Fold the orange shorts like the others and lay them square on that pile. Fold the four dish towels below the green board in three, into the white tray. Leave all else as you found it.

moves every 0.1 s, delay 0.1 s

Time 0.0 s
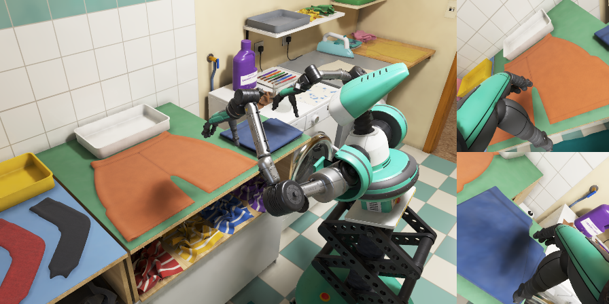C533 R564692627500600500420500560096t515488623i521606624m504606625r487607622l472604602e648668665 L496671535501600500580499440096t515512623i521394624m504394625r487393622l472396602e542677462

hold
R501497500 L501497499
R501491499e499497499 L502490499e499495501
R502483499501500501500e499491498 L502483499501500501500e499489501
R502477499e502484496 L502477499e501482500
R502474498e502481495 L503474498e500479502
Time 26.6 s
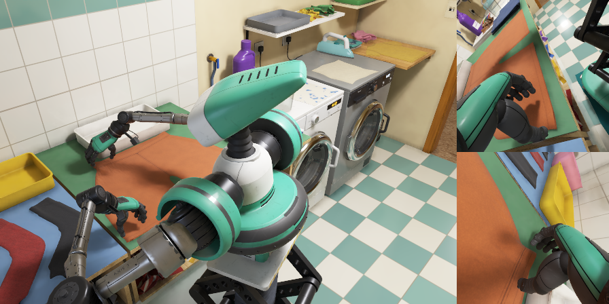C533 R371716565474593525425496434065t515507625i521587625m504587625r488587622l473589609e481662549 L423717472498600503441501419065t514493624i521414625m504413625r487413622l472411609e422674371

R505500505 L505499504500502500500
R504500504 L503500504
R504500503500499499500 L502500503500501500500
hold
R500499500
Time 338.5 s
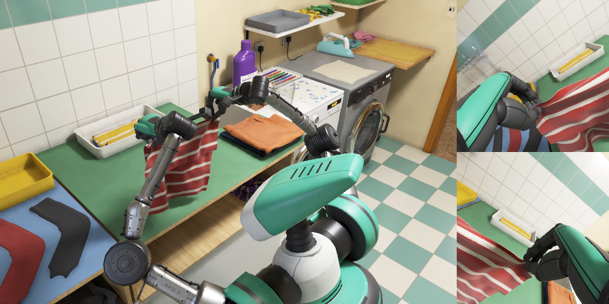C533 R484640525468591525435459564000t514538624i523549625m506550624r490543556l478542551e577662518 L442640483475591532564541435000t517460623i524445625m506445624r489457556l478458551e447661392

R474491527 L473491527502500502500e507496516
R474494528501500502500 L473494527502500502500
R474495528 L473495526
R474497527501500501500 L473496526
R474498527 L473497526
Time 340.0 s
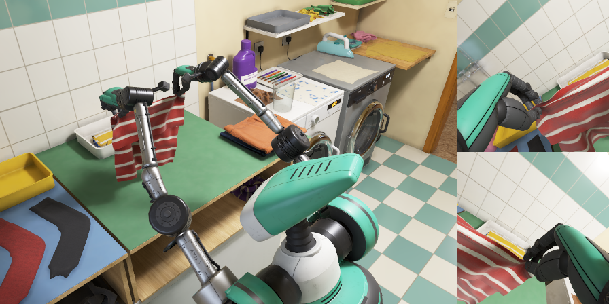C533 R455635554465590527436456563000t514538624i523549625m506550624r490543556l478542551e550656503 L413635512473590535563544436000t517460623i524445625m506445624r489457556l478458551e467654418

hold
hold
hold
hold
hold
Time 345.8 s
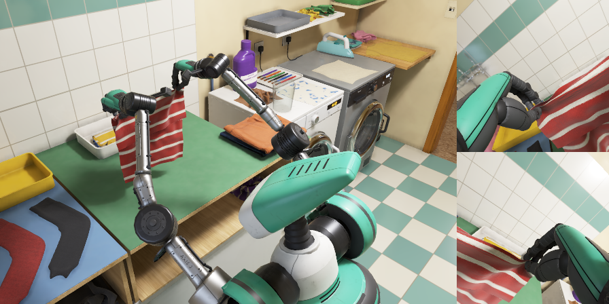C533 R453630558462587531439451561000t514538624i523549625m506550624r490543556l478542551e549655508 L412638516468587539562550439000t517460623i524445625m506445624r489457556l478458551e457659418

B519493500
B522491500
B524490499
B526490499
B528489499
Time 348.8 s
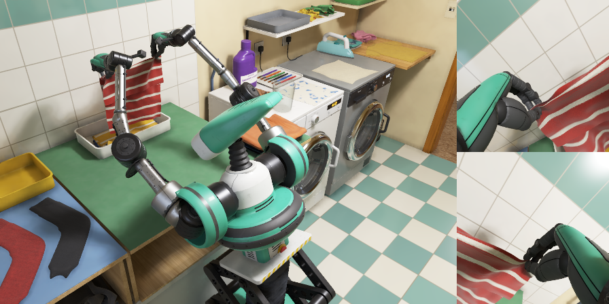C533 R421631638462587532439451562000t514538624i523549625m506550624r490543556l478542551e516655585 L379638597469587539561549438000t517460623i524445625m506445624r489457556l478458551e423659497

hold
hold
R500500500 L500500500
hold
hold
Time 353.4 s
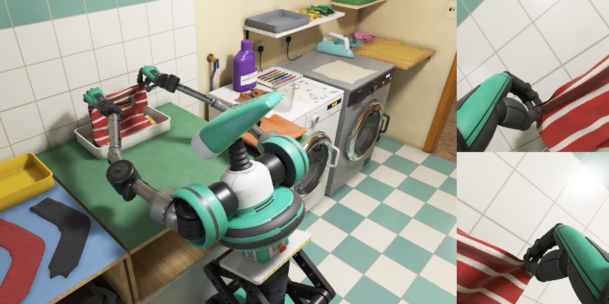C533 R396671657442564550455423545000t514538624i523549625m506549624r490543556l478542551e512683594 L354678616450564558545577455000t517460623i524445625m506445624r489457556l478458551e415688499

R490514510504501504500 L490515509504500504500
R490515509504501504500 L490514509504499504500
R491514509504500504500 L491513509504499504500
R493512509504500503500 L492512508504500503500
R495509507503500503500 L494509506503500502500
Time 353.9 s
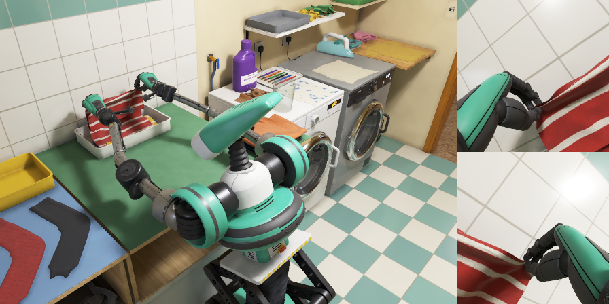C533 R390678662438556555460417540000t514538624i523549625m506549624r490543556l478542551e504688589 L348686621445556562540583461000t517460623i524445625m506445624r489457556l478458551e422692507

R496507504502500502500 L496507504502500502500
L498504502
R500500500
hold
hold
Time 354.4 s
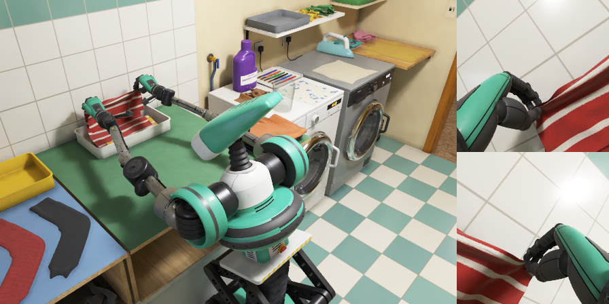C533 R389680663437554556462416538000t514538624i523549625m506549624r490543556l478542551e501688586 L347688623444554563538584462000t517460623i524445625m506445624r489457556l478458551e425692510

hold
hold
R502504499499500499500 L501503497498500499500
R504509497497500497500 L503508496496500497500
R506513494495500495500 L504512494495499495500
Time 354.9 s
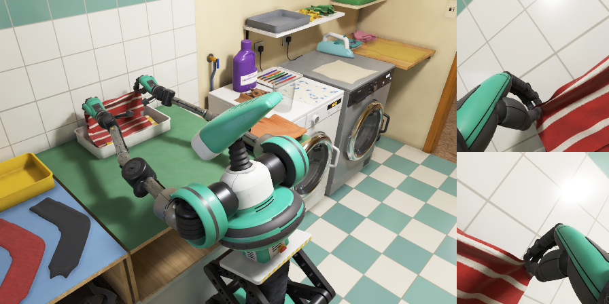C533 R389683663438556555460418540000t514538624i523549625m506549624r490543556l478542551e503689588 L348690622446557562540582460000t517460623i524445625m506445624r489457556l478458551e423693508

R508514492494500494500 L506513493494499494500
R510514490493500493500 L508513492493500494500
R512513489493500493500 L509512491493501493500e488498486
R513512488493500493500 L509511490493500493500e489497487
R513511487492500492500e516497510 L509509490492500493500
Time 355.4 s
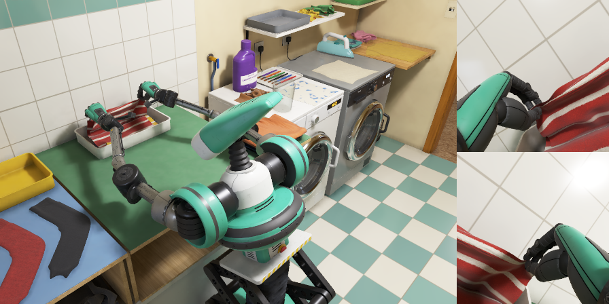C533 R395691657446570547451428550000t514538624i523549625m506549624r490543556l478542551e513692595 L352697617453570554550571451000t517460623i524445625m506445624r489457556l478458551e417694501

R513511488491500491500e513495508 L509509490491500492500
R512510489491499491500e510495506 L508507491491500491500
R512512488491499491500e507495505 L508507491490500490500
R512511489490500490500e504495502 L508506491490500490500
R512511488490500490500 L508505491490500490500t500484494
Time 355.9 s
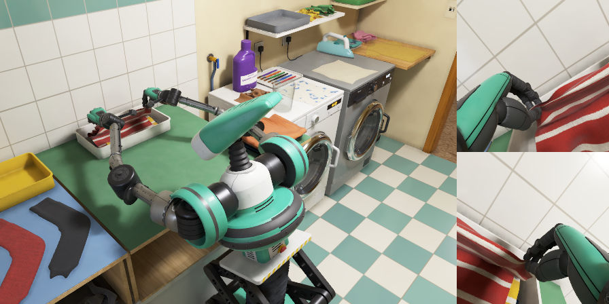C533 R402699650459585534440447560000t514539624i523550625m506550624r490543556l478542551e518689598 L357703612466585540560552440000t517460623i524445625m506445624r489457556l478458551e415691499

R512511488490500490500 L508506491490500490500
R512511488490500490500 L509506491490500491500
R512510488490500490500 L510506490490500491500i498509497
R511510489491500491500 L509506490491500491500
R509509491492500492500 L508506492492500492500
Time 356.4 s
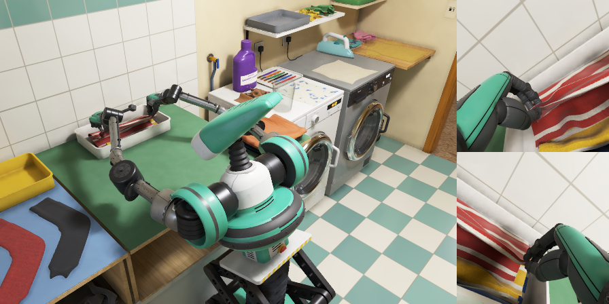C533 R409705643475595518433470568000t514539624i523550625m506550624r490543556l478542551e518689598 L363707606483596524568529432000t517460623i524445625m506445624r489457556l478458551e416688501

R507509494493500494500 L506505494494500494500
R505507496495499495500 L504504495496500496500i498509496
R502504497 L502502497498500498500
L500501499499500499500
Lm500507497
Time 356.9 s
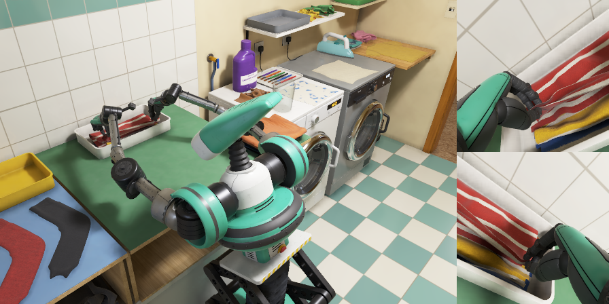C533 R411709641482598511430480569000t514539624i523550625m506550624r490543556l478542551e517688598 L365710604490598517569520430000t518460623i524445625m506445624r489457556l478458551e418687502

hold
hold
hold
R500503502 L500501501
R499507504500501500500 L499503502
L499503501
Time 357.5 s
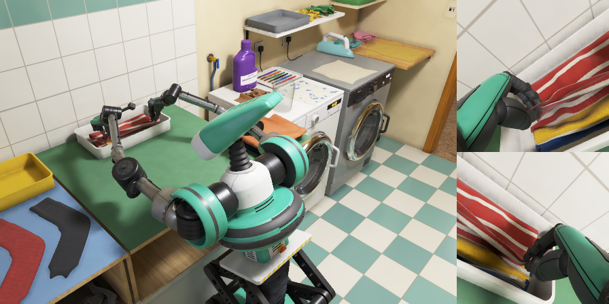C533 R411710642482598511431480570000t514539624i523550625m506550624r490543556l478542551e516689597 L365710605489598517569520430000t518460623i524445625m506445624r489457556l478458551e418687503

R500501501
hold
hold
Rt503519492 Li497509497
R500500501t502512495i499497498m500499498r500499502l500499501 Lt499492496i498503498m500502498r500501502l500501501
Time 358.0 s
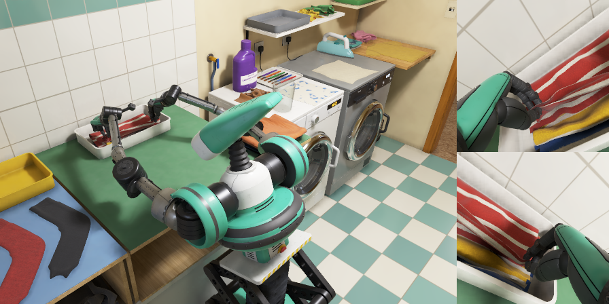C533 R411711642482598511431480570000t514539624i523550625m506550624r490543556l478542551e516689597 L365711605489598517569520430000t518460623i524445625m506445624r489457556l478458551e418688503

Rt501497499i501512501m501511500r500499504l501499503 Lt498506500i499492500m500491500r501503506l501501503
Rt501487500i501517501m501518501r500498508l501498507 Lt498517501i500485500m500484501r500502509l501502507
Rt500483501i500517499m500519501l500499505 Lt498519501i501484500m500484501r500501507l501502506
Rt500487501i500511499m500511501l500499503 Lt499514501i501490500m500490501r500500504
Rr500500502l500500502 Lt499505500m500497500r500500502l500501502
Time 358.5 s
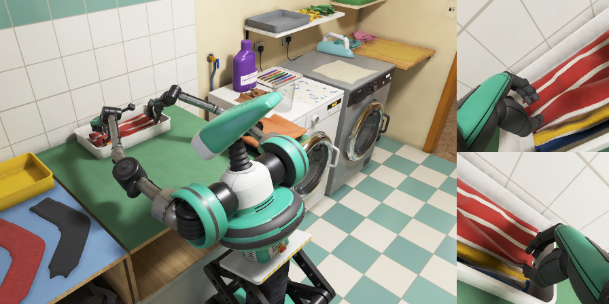C533 R411711642482598511431480570028t515525624i524568625m506569625r490541564l478539557e516689597 L365711605489598517569520430033t515477624i524429625m506429625r490459565l479461558e418688503

Rr500500502 Ll500500502
hold
Rl500500502
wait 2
L500501500
R500498499499500499500 L501503499
R501497499499499499500 L501504498500499500500
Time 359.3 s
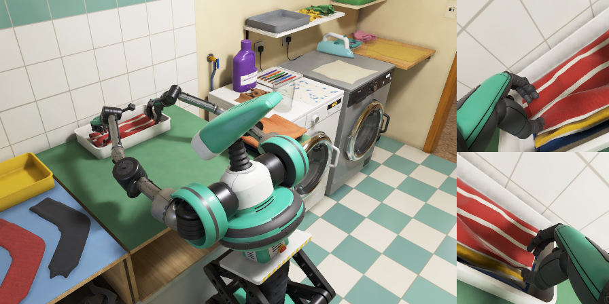C533 R411711642483598511431480570031t515524624i524570625m506570625r490541566l478539560e516689597 L365711605489598517569520430035t515478624i524428625m506428625r490459566l478461560e418688503

R501496499 L501505498500499499500
R501497499499500499500 L503504498
R501497499499500499500 L503502498499500499500
R501496498 L502501497498500498500
R501495498499500499500 L504500497
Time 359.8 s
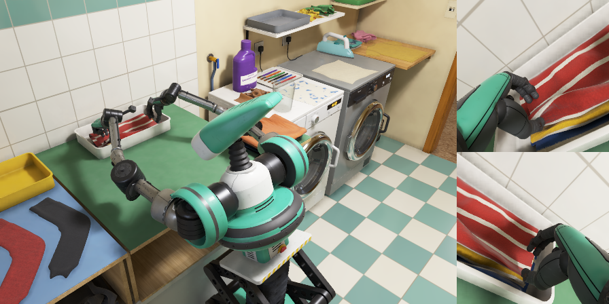C533 R411709642484598509430483569031t515524624i524570625m506570625r490541566l478539560e515688597 L366714604491598516570517431035t515478624i524428625m506428625r490459566l478461560e417689502

R502495499 L504500496499500499500
R501496498 L504500495498500498500
R502496498499500499500 L504500496
R502496498 L504499497499500499500
L503500496499500499500
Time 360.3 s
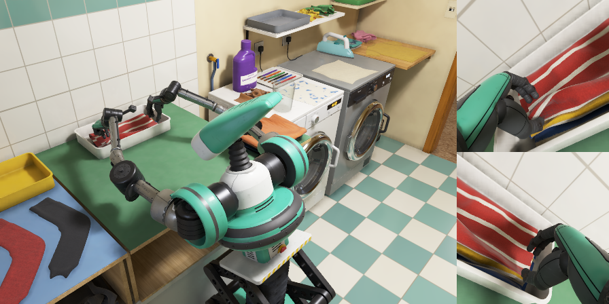C533 R412707641486599507430485570031t515524624i524570625m506570625r490541566l478539560e515687596 L368714602494599514570514430035t515478624i524428625m506428625r490459566l478461560e416690500

R501498499 L503500497499500499500
hold
hold
hold
R501495499499500499500 L499492500499500499500
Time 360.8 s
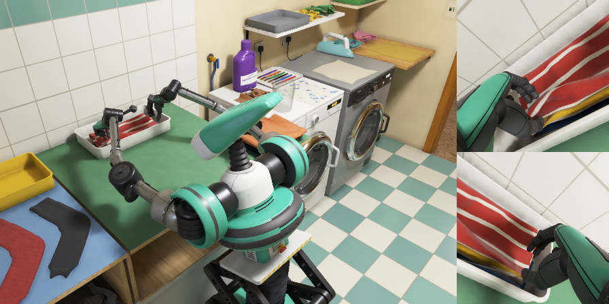C533 R412707641486599507430485570031t515524624i524570625m506570625r490541566l478539560e515686596 L369714601495599512571512430035t515478624i524428625m506428625r490459566l478461560e416690500

R503490498 L499485500498501499500
R504484496499500498500 L502478499
R505482496498500498500 L504476496499500499500
R505480495498500498500 L505474494
R505481494498500499500 L507475493
